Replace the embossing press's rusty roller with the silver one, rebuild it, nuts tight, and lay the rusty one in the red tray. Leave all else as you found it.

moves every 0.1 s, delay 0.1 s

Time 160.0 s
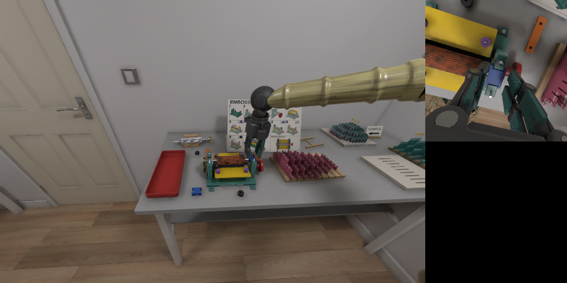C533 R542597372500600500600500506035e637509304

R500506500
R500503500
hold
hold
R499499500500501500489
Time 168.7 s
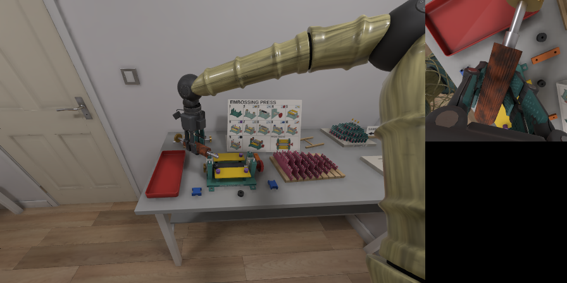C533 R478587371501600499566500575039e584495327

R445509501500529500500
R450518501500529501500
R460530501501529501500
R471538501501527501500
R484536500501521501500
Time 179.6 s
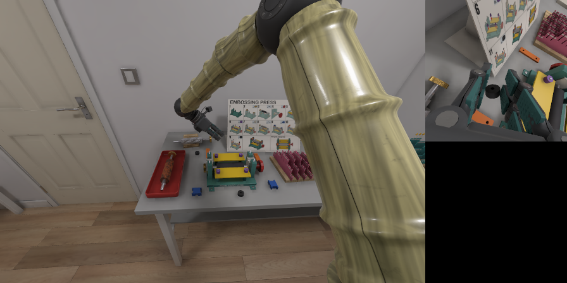C533 R505601414571566523535496406027e526492324

R500526504509498485500e467523510
R501525502507500485500e476527515
R501522501505500486500e485527517
R500519500504500488500e492525517
R500515499503500493500e500519515
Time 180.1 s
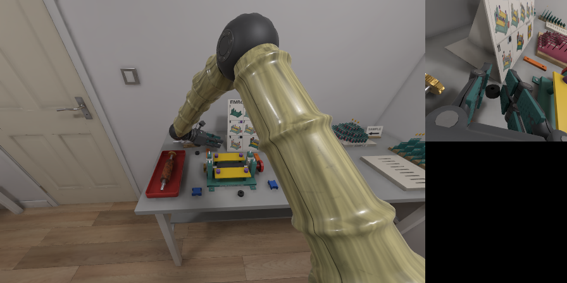C533 R505613415585542531535498406027e515506332

R500513499e506513512
R501509500e510509510
R501505500e510506508
R500502500e506503504
hold
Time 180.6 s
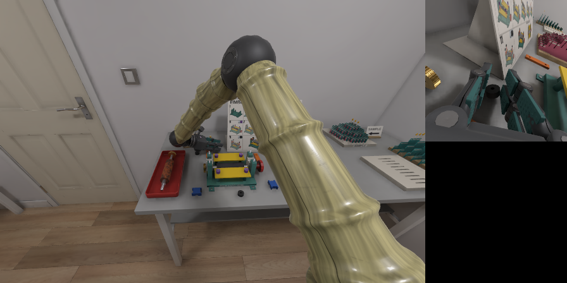C533 R505618415586540532535499407027e518510337

hold
hold
R500502500
R500504500
R500505500
R500504500
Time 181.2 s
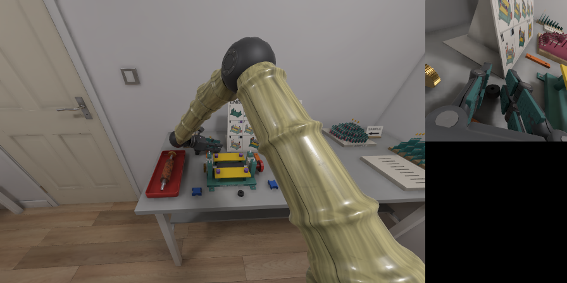C533 R505619415586540532535499406027e518511337

hold
R500500500500500500513
hold
hold
hold
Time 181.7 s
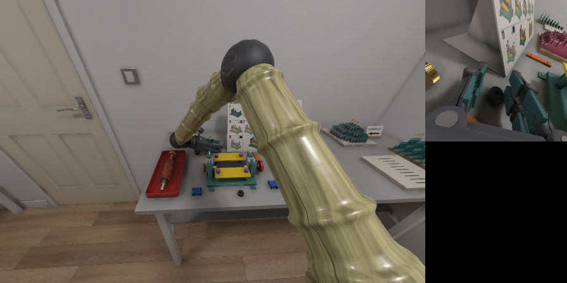C533 R505620415586540532535499406040e518512338

hold
hold
R500495499
R500489499
R499483500499500502500
R499479500498501505520
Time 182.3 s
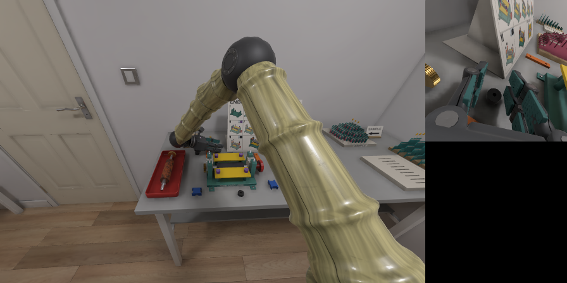C533 R505617415586540532535499407040e518510337

R497477502497502509500
R493477504496503513500
R486479507495503516500
R481483510494503518500
R477488513494503518500
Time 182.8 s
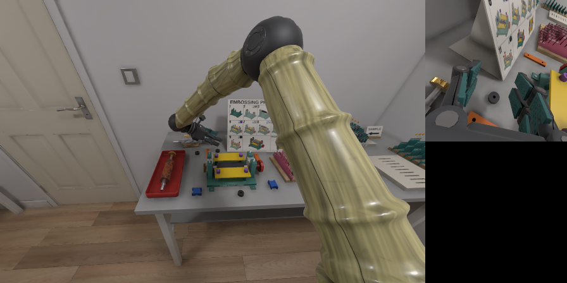C533 R501606417577558526532499405060e530503335

R474493515495504518500
R472498515495504518500
R471500515495503518500
R472502515496503518500
R473504515496503519500
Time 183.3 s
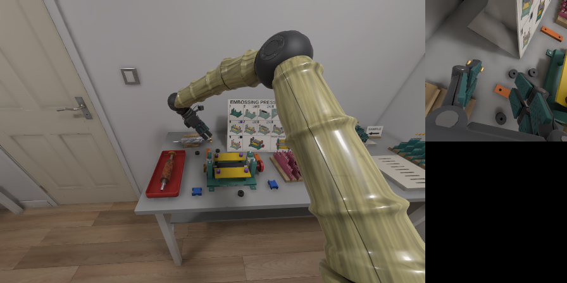C533 R487602424554583514526499403060e538509341

R475505513496503519500
R476504513497504519500
R477503512497504519500
R479504511497503518500
R483504508497503518500
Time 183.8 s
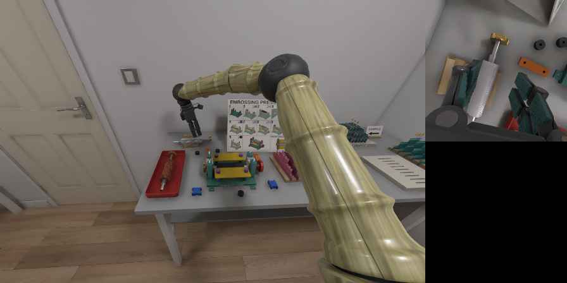C533 R473603432522597504520500402060e545519348

R487503506497503516500
R493501503499502510500
hold
R499500499
hold
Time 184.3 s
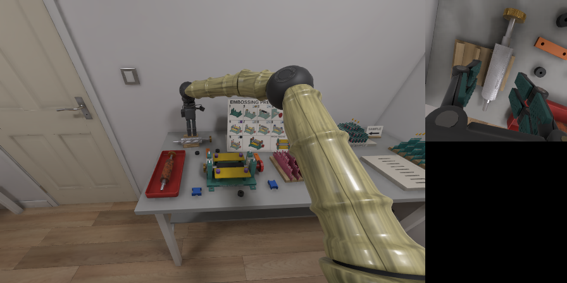C533 R467604434501600500516500401060e551525351

hold
hold
R499510499
R499520498
R499526498
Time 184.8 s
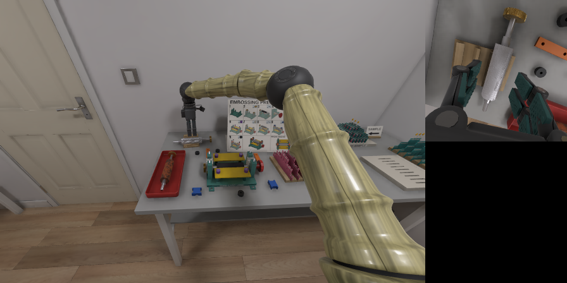C533 R467607434501600500516500401060e551526352

R500526499
R500523500
R500518500
R500509499
R500502500
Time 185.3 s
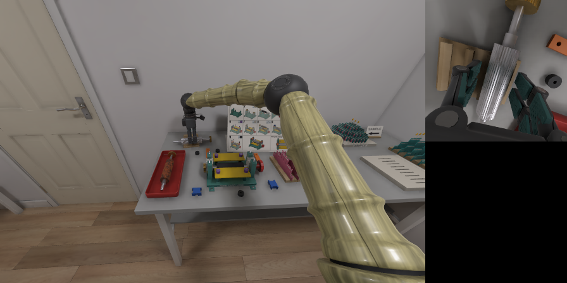C533 R467619434501600500516500401060e551531354

hold
R500500500500500500460
R500500499500500500460
R500500499500500500460
R500500500500500500460
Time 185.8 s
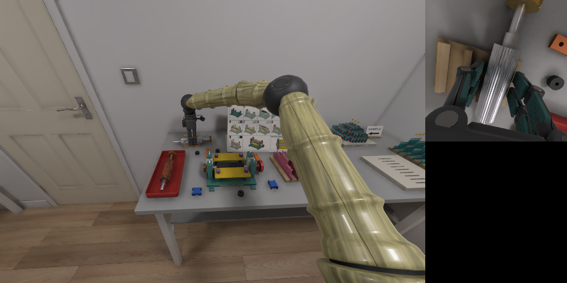C533 R467619434501600500516500401039e552531354

hold
hold
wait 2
R499486500
R500469500500496500500
R501452498500480500500
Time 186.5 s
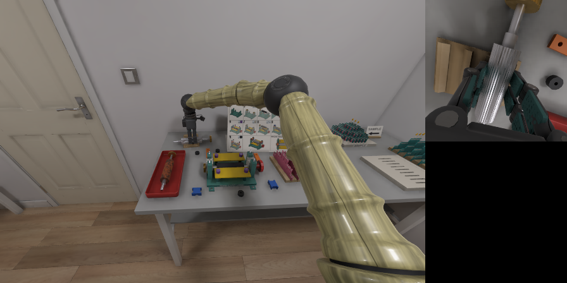C533 R467618434501600500516500401039e551530354

R503442496500463500500
R507440491500454500500
R512447483500452500500
R522462471500452500500
R531478461499452500500
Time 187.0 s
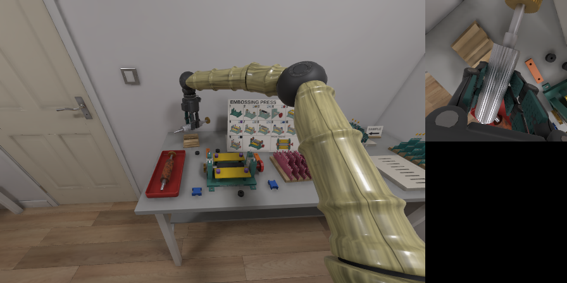C533 R470590430501600501574500433039e560521349

R536490456499453500500
R536497454499453500500
R536499453499452500500
R536498452499452499500
R537498453499452499500
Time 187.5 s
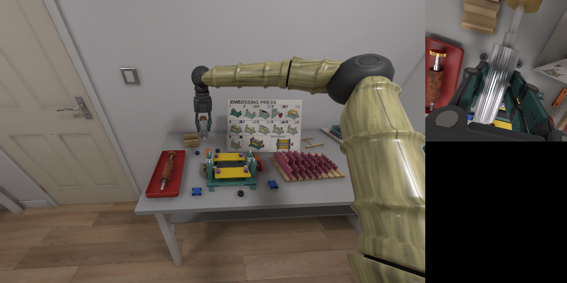C533 R489585407500600501598500518039e591518342

R536499453498452499500
R536500453498452500500
R536501454499453500500e549520482
R534508457499454499500
R528517463499458499500
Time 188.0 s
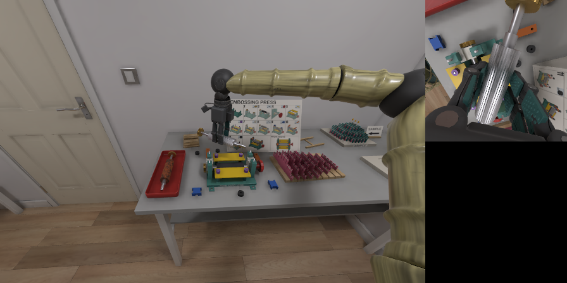C533 R511585379500600501536499593039e624528330

R516522477499469499500
R506522490499480500500
R501514497499490500500
hold
hold
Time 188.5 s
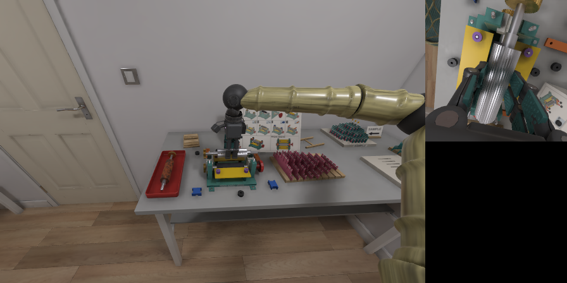C533 R518595370500600500494500600039e631535329

hold
R497501500500500501500
R496505499500500502500
R498509498500500503500
R500511499500500503500
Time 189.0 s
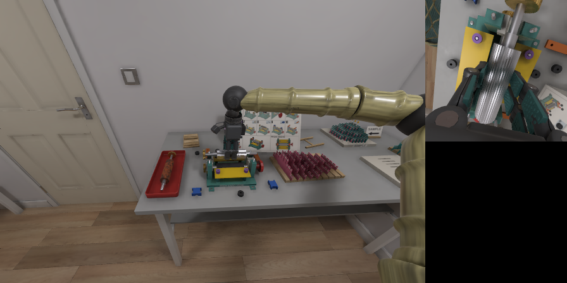C533 R517597370498600500494500600039e632536329

R500511500
R499510500
R499507499
R500504499
R501501499
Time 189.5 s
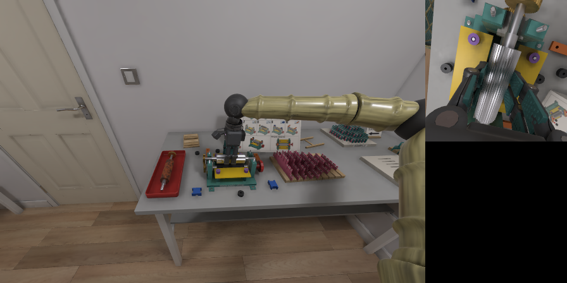C533 R517603370496600500494500600039e632539329

R501500500
R500499500500500498500
R499500500500501497500
R498500500500500497500
R499500499500500498500
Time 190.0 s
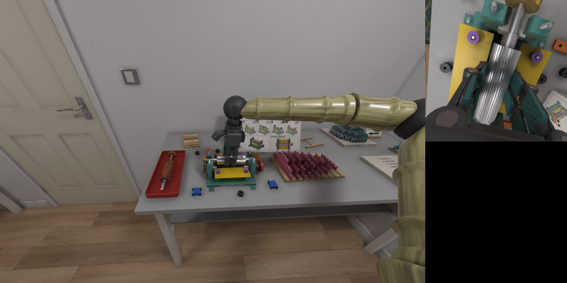C533 R517604370498600500495500600039e631538330

R500500499
R500501500e500503501
Re500503501
hold
hold
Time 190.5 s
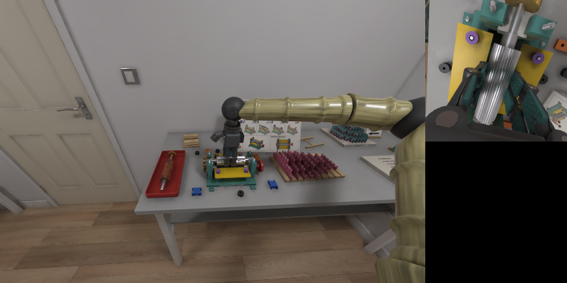C533 R517605370500600500495500600039e631539331

R499501499500500500521
hold
hold
R500500500
hold
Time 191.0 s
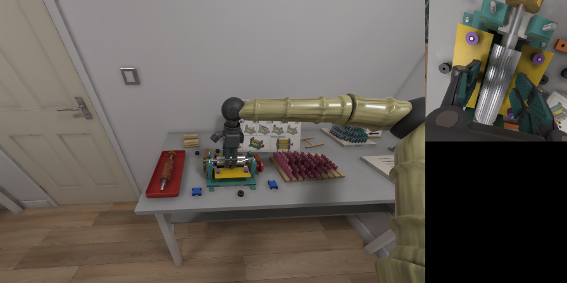C533 R517605370500600500495500600060e630539331

hold
hold
R500487500
R499473499500502500500
R493463492500510500500
R485462485500519499494
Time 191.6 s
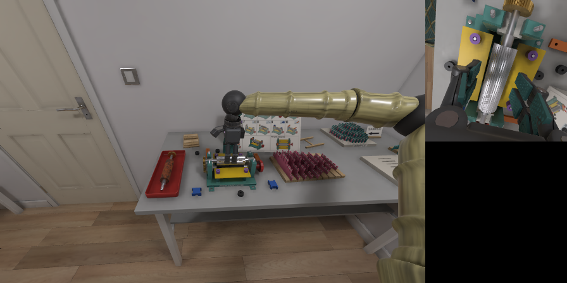C533 R516597370500600500498500600060e630536330

R475471475500527499500e482473499
R466483466500532500500e477474502
R462493461500533500500
R462499461500533500500
R462508461500534501500
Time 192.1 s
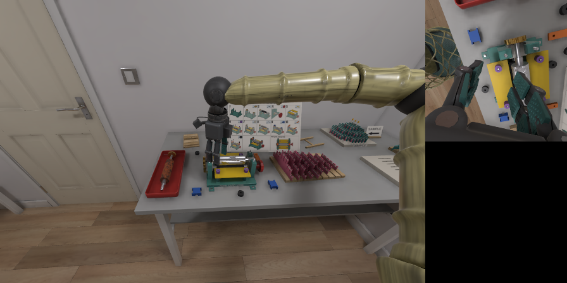C533 R499587351501600501556499583054e616517329

R465517464499534501500
R470529469499534501500
R476539475500534501500e468489508
R484546483500533501500
R491547491500531501500
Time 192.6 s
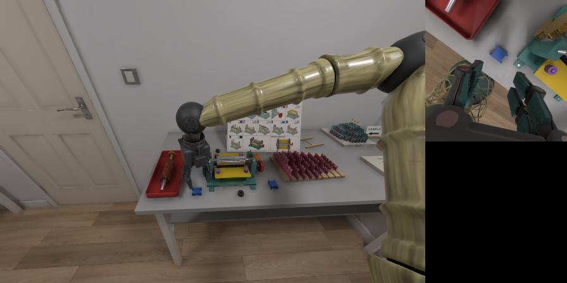C533 R485601336501600501593499538054e601508332

R496540496500524501500
R498530498500516500500
R499516499500508500500
hold
hold
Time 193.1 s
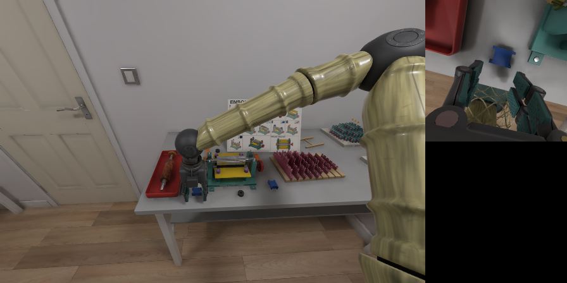C533 R483617334501600500600499505054e591508335

hold
R500500500
R500502500
R500505500500499500500
R500509501
R500511501
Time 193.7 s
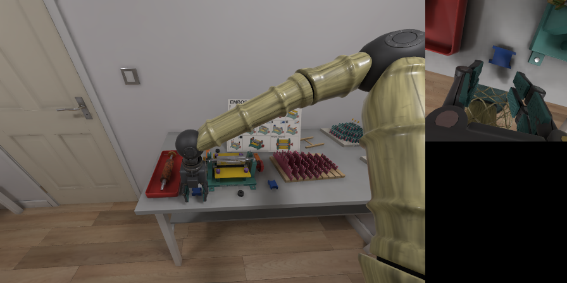C533 R483619334501600500600499506054e591509336

R500509500
R500506499
hold
R499501500
R499500500500500500482
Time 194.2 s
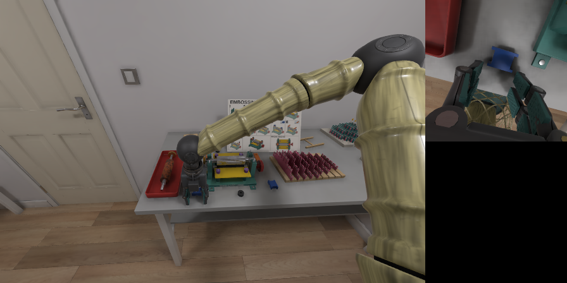C533 R483622334501600500600499506054e590510337

R500500500
hold
R500500500
hold
hold
R500487500500495500500
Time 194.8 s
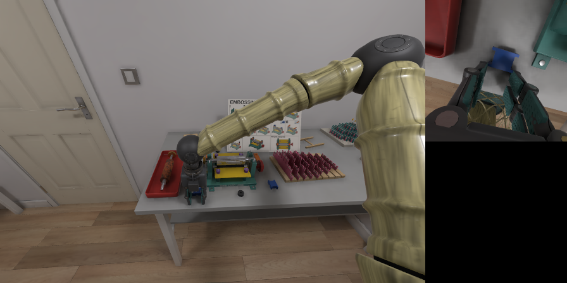C533 R483623334501600500600499506039e590510337

R500473500500489500500e513498494
R501459502500479500500
R504452505500469500500
R507449511499464500500
R511451518499463499500
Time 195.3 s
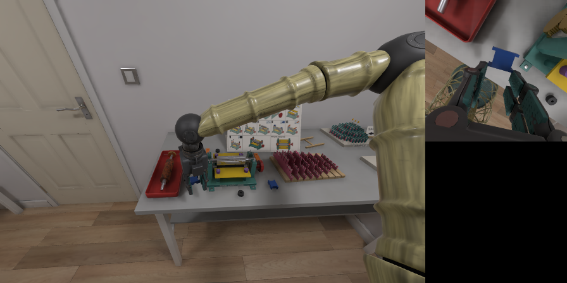C533 R484603336500600501590500544039e598509333

R517460528500463499500
R522471536500463500500e527522501
R526484542500463500500e526529505
R528497546500463499500
R527506545500464499500
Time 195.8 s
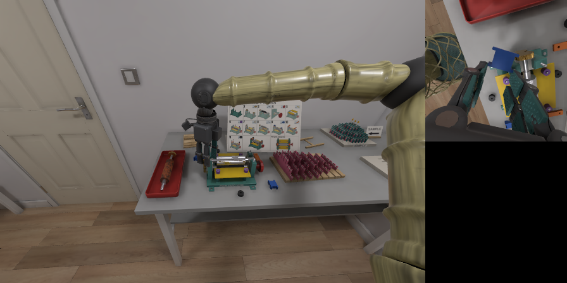C533 R496587357500600499533501594039e614522333

R524511540501467500500
R516516526501476500500
R509519514501485499500
R502512505501493499500
hold
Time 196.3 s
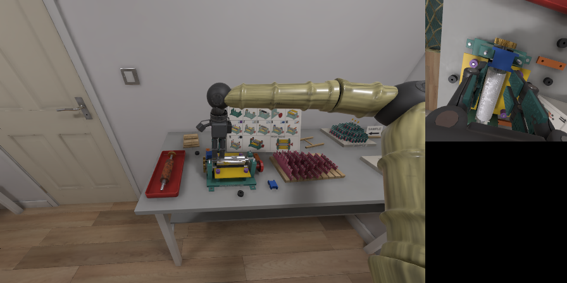C533 R504594369500600500495500600039e619531335

R500500500
hold
hold
R499502500500500501500
R499504500500500502500
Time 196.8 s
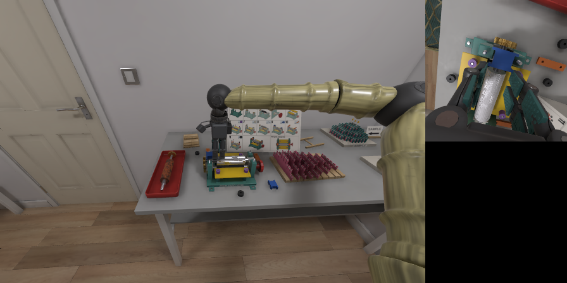C533 R504594370500600500494500600039e620532335

R500507500500500503500
R500509500500500503500
R500509499
R500508499
R499507500
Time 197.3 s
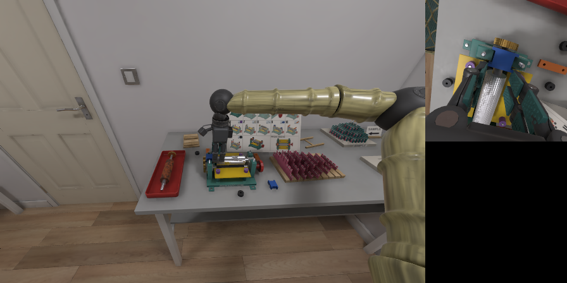C533 R504599370496600500494500600039e622535335

R499505500500500499500
R499503500500500498500e496503504
R499502500500500497500
R500502500
R500501499500500498500
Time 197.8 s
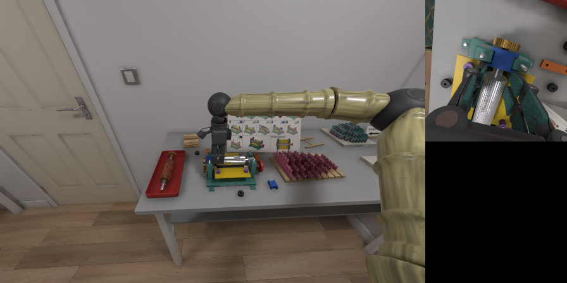C533 R504601370499600500494500600039e620536337

R500501499
hold
hold
R500501500500500500513
hold
hold
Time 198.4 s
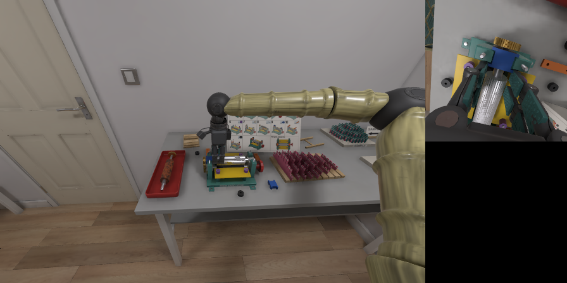C533 R504601370500600500494500600039e620535337

hold
hold
R499500500
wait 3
R500487500
R502475499500502500500
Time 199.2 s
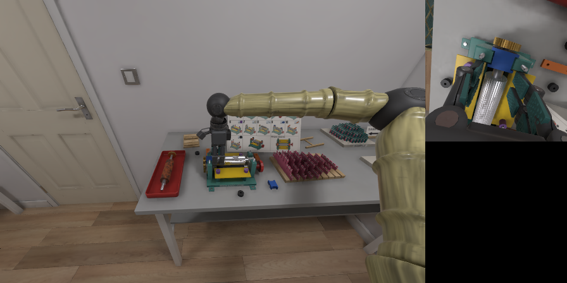C533 R504601370500600500494500600052e619535337

R515470495500511500500
R530474491500521500482
R543484488500527500500
R549494486500528500500
R551499486500528500500e543507464
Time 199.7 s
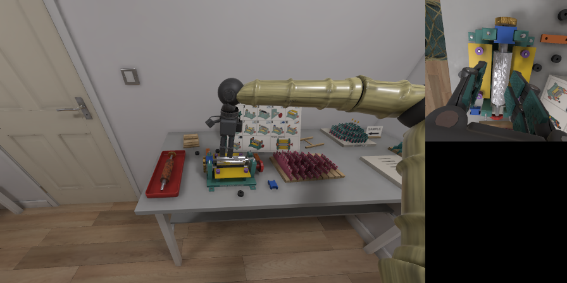C533 R516589366500600500522500598034e630529327

R552500485500528500500e542511463
R552500485499528499500e539511462
R551501485499528499500e537513461
R550503486500528499500e536516460
R548508486500528499500e533519462
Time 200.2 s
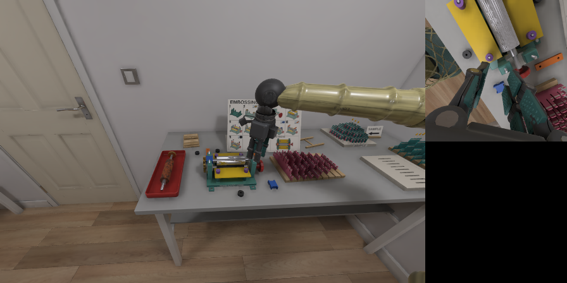C533 R545588358500600500569500572034e653535305

R540523489499528500500
R528539492499528500500
R517548496500527499500
R508547498500525499500
R503538498500519499500
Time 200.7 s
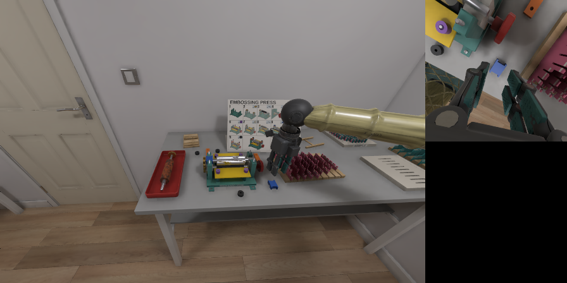C533 R563604353500600500596500527034e666547291

R501528499500513499500
R500515500
hold
hold
hold
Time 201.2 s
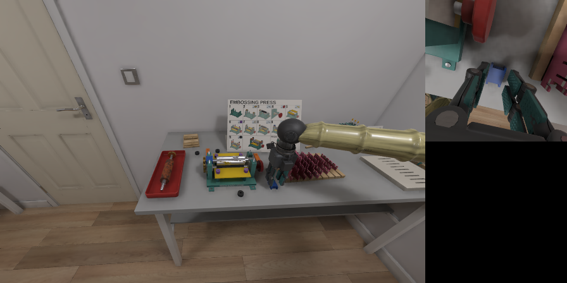C533 R565617353501600500600499506034e667550291

hold
R499500500500501500500
R499501499
R499505500500501500500
R499508500e501507502
R500510500500501500500e501506501
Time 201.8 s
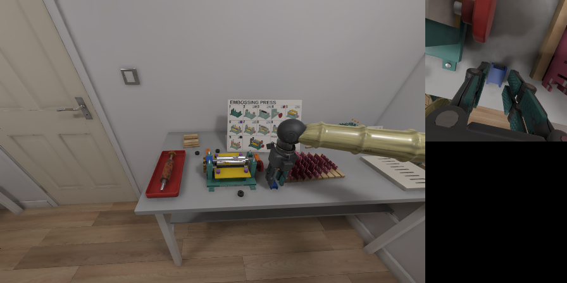C533 R564618353501600500600499505034e667550292

R500509500e502505500
R499506500e502503500
R499503500
hold
hold
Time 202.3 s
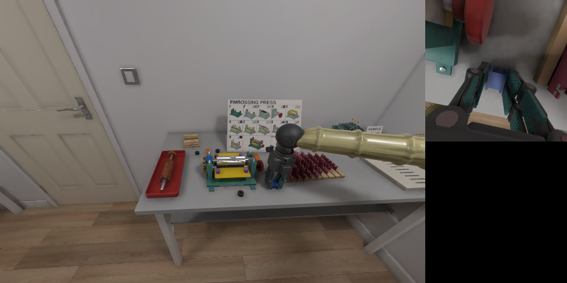C533 R564622353501600500600499504034e667552292

R500500500500500500490
hold
hold
hold
hold
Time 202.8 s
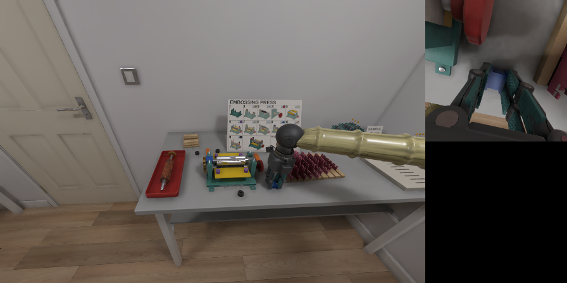C533 R565622353501600500600499504029e667552292

R499500499500500500495
hold
hold
hold
R499486500
R499471501
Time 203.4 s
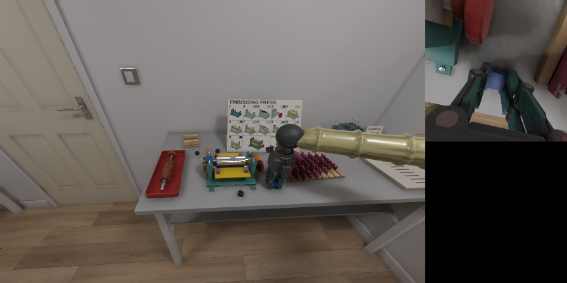C533 R564620353501600500600499504029e667552292

R498457502
R495450503
R491447507500499500500
R486449512e485476512
R475459520
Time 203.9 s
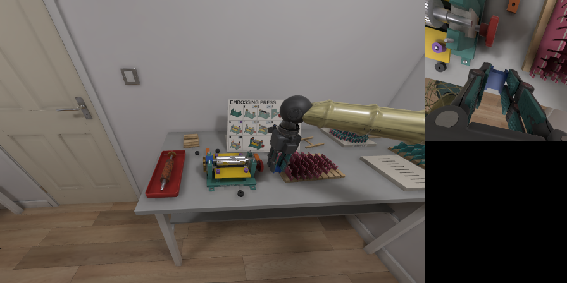C533 R561593356500600500600500505029e663540293

R465475528
R461493532
R463507531500499500500
R476516521
R488520510
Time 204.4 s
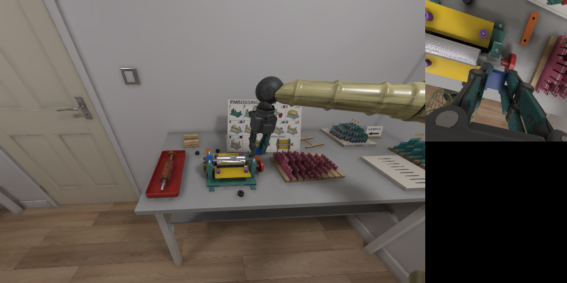C533 R543590371501600499600499506029e647530310

R497514503
hold
hold
R499500499
Re501504501
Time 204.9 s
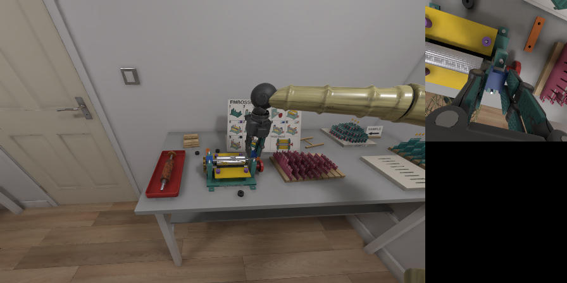C533 R542594372500600500600500506029e646531312

hold
R500501500
R500502501500499498500
R499505501501499497500
R499508500501499497500
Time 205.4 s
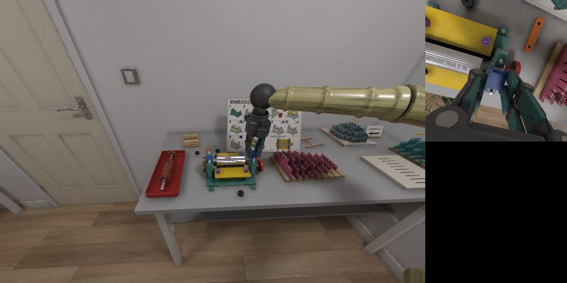C533 R542595372503600500600497507029e645531313

R499509499500500498500
R499508500
R500507500
R500507500
R500505500500500501500
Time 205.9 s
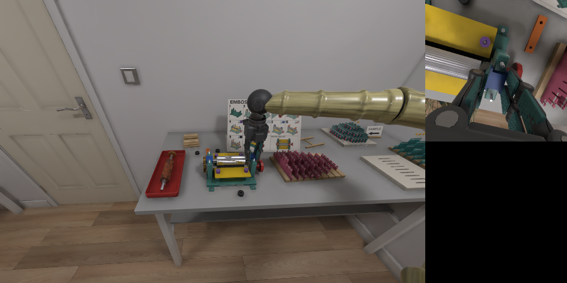C533 R542599372504600500600496507029e645532314

R500503500500500503500
R500502500500500503500
R500502500500500502500
hold
hold
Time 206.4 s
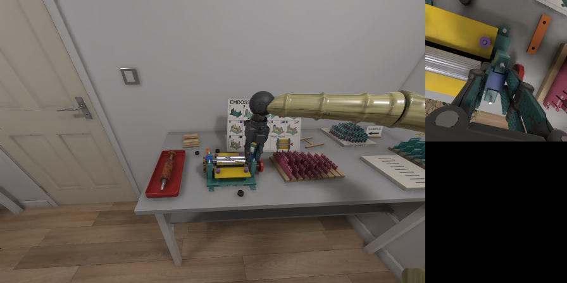C533 R542600372501600500600499507029e646534313

R499502500500500500510
R500502500500500501504
hold
R500500499500500500500
hold
